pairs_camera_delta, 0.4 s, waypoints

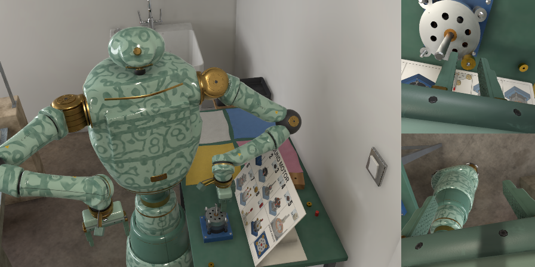R -279 315 1299, 3 77 64, -94 23 -24, 98. L 83 269 1610, 2 77 64, -14 -63 76, 31. Base. Camera 1335, -2 -77 -63

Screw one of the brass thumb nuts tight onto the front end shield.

L: position x=+1 y=+0 z=+0 grip=-31 | base forward=+0 left=+0 turn_left=+0.0
